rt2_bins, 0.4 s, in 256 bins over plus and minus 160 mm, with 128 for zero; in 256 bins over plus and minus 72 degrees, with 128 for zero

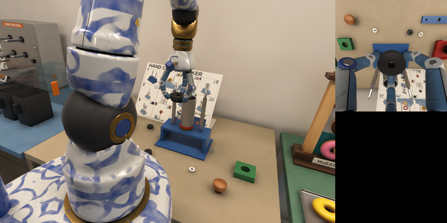R 434 3 269, 0 0 -100, 51 86 0, 52, tips 0 -33 146, 30 17 146, -30 17 146. Base. Camera -162 -204 511, 83 34 -44, 40 -91 5

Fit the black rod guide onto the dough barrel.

0 193 125 190 128 128 128 188 128 128 128 128 128 128 128 128 128 128 128 128
